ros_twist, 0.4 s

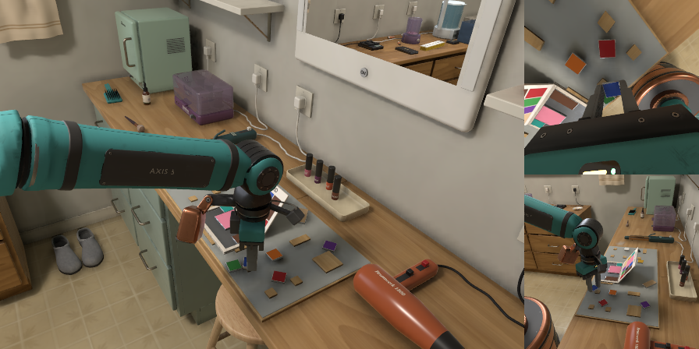R 621 126 58, 0 0 -100, -40 -92 0, 28. Base. Camera 393 -462 663, 32 78 -53, 93 -37 3

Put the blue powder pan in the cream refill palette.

twist: {linear: {x: 0.062, y: 0.247, z: 0.003}, angular: {x: 0.01, y: 0.01, z: 1.08}}
gripper: {position: 0.024}
cmd_vel: {linear: {x: 0.000, y: 0.000}, angular: {z: 0.000}}
